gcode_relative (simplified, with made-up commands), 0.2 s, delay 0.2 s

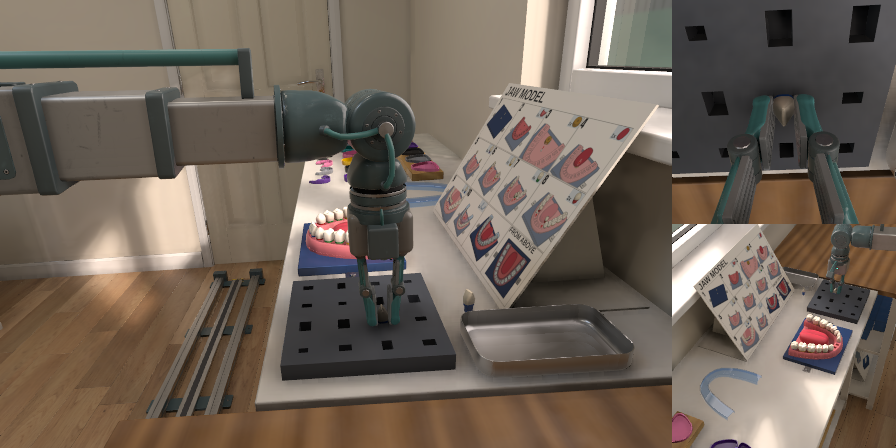R 132 -618 40, -1 -1 -100, 0 -100 1, 14. Base. Camera -336 -573 338, 93 1 -36, -1 -100 -6

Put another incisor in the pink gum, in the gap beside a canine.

G91 G1 X1.2 Y-0.2 Z13.9 A0.0 B0.0 C0.0 S0.5
